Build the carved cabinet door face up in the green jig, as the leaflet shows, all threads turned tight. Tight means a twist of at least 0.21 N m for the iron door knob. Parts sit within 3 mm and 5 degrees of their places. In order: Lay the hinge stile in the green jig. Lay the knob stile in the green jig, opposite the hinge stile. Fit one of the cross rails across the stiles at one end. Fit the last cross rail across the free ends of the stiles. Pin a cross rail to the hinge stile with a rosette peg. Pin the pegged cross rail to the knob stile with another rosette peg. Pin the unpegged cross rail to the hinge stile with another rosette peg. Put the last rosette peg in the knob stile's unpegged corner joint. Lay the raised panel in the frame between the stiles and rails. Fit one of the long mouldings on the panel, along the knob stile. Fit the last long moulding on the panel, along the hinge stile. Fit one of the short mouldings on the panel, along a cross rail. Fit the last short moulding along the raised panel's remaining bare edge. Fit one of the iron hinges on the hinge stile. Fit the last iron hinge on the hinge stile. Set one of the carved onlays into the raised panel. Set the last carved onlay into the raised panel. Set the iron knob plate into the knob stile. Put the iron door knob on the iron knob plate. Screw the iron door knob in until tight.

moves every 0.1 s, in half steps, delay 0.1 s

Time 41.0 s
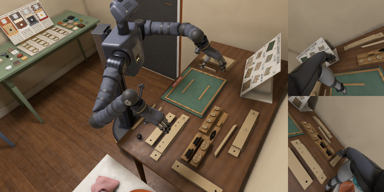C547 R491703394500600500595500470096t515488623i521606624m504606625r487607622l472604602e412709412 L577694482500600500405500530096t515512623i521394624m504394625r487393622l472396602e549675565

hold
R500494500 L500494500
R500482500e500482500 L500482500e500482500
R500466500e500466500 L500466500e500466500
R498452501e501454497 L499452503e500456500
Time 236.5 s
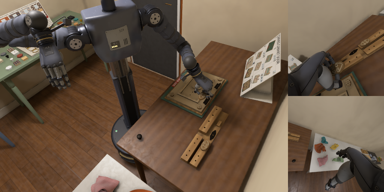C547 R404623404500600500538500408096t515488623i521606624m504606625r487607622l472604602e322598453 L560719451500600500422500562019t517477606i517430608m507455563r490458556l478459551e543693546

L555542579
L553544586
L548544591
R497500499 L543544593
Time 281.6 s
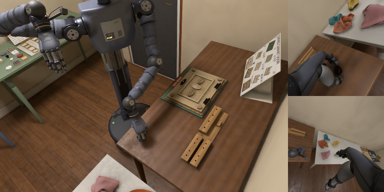C547 R393623430500600500538500407096t515488623i521606624m504606625r487607622l472604602e311598479 L462757413500600500454500589041t515481624i524426625m506426625r490460566l479461560e494690502

Lt500495500i500505500m500505500
Lt500496500i500505500m500505500
Lt500496500i500505500m500505500
Lt500496500i500505500m500505500
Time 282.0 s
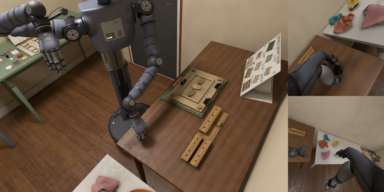C547 R393623430500600500538500407096t515488623i521606624m504606625r487607622l472604602e311598479 L462757413500600500454500589028t515476624i524432625m506432625r490460566l479461560e494690502

Lt500499500i500503500m500505500
Lt500497499i500502499m500501499
Lt501492498i499503499m500502499r500500498l500500498
Lt501487497i499504499m500503498r500500497l501500497
Lm500504498
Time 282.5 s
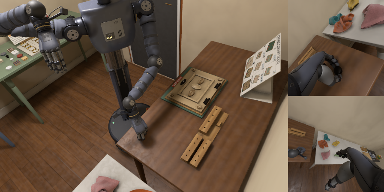C547 R393623430500600500538500407096t515488623i521606624m504606625r487607622l472604602e311598479 L462757414500600500454500589025t515474624i523434625m506434625r490460564l479461558e494690502

Li500506498m500505498r500500497l501499497
Lm500506498r500500497
Ll500500498
Li499506499r500500497l500500498
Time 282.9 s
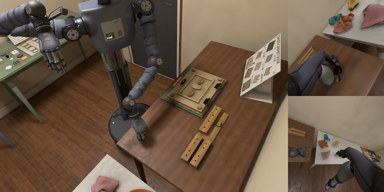C547 R393623430500600500538500407096t515488623i521606624m504606625r487607622l472604602e311598479 L462757413500600500454500589025t515474624i524434625m506434625r490460561l479460555e494690502

L500496500
L500490500r500499497l500499498e509496494
L501478502e520490490
L501466504
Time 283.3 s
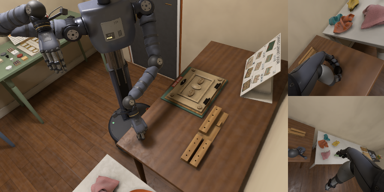C547 R393623430500600500538500407096t515488623i521606624m504606625r487607622l472604602e311598479 L462755414500600500454500589025t515474624i524434625m506434625r490459558l479459553e496690501

L510450513500496500500r500499498l500499498
L523438532500490500500
L540440553500482500500
L555460573500476500500r499499499
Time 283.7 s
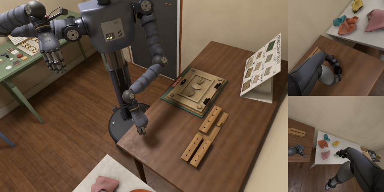C547 R393623430500600500538500407096t515488623i521606624m504606625r487607622l472604602e311598479 L466743420500600499448501585025t515474624i524434625m506434625r490458556l478458551e504690505

L563482585500472500500
L565496588502472499500
L565500588502472499500
L565502588502472499500e548514567
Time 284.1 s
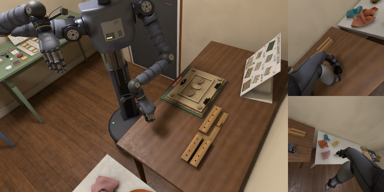C547 R393623430500600500538500407096t515488623i521606624m504606625r487607622l472604602e311598479 L480741438500600499432501573025t515474624i524434625m506434625r490458556l478458551e515696519

L566502590502470499500e548508567
L566502590500470500500
L566502590500470500500
L566502590502472499500
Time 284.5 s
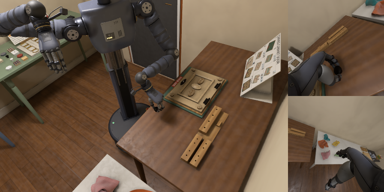C547 R393623430500600500538500407096t515488623i521606624m504606625r487607622l472604602e311598479 L494741457500600499418501557025t515474624i524434625m506434625r490458556l478458551e525697534

L565500588502472499500e539494573
L565500588502472499500e539488573
L565502588502470499500e538484575
L565502588500470500500e534480577
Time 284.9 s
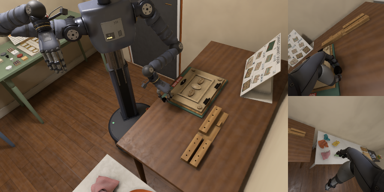C547 R393623430500600500538500407096t515488623i521606624m504606625r487607622l472604602e311598479 L508741475500600499408500538025t515474624i524434625m506434625r490458556l478458551e533695550

L565500588500472500500e534474577
L565500588502472499500e534468575
L564500587502472499500e533460573
L564500587500472500500
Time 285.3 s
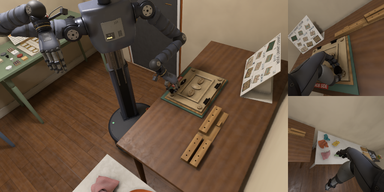C547 R393623430500600500538500407096t515488623i521606624m504606625r487607622l472604602e311598479 L521741494500600499402500518025t515474624i524434625m506434625r490458556l478458551e540688567

L565500588500472500500
L565500588502472499500
L561500584502472499500
L556502577500474500500e531432546
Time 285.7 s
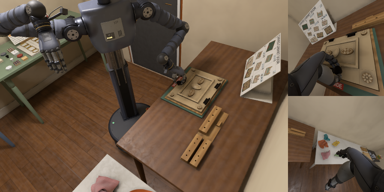C547 R393623430500600500538500407096t515488623i521606624m504606625r487607622l472604602e311598479 L535741513500600499400500498025t515474624i524434625m506434625r490458556l478458551e547676581

L545506560500480500500
L527510537500488500500
L514512518502494499500
hold
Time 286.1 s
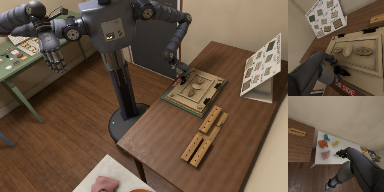C547 R393623430500600500538500407096t515488623i521606624m504606625r487607622l472604602e311598479 L542743522500600499401500487025t515474624i524434625m506434625r490458556l478458551e550668586

hold
hold
hold
L498504501
L497508499499500498500
